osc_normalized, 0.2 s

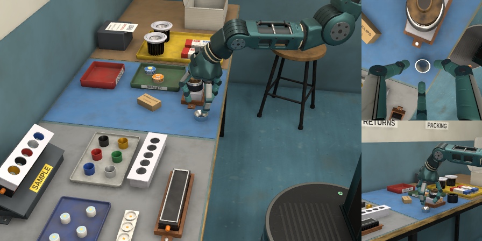R 536 32 58, 8 -1 -100, -95 29 -7, 61, tips 0 -39 152, 33 19 152, -34 20 153. Base. Camera 574 1070 736, 2 -81 -59, -100 -2 0

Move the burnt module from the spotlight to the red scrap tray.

[-0.002, -0.062, 0.144, -0.001, -0.188, -0.082, 0.17, 0.000, 0.000, 0.000, 0.000, 0.000, 0.000, 0.000, 0.000, 0.000, 0.000, 0.000, 0.000]
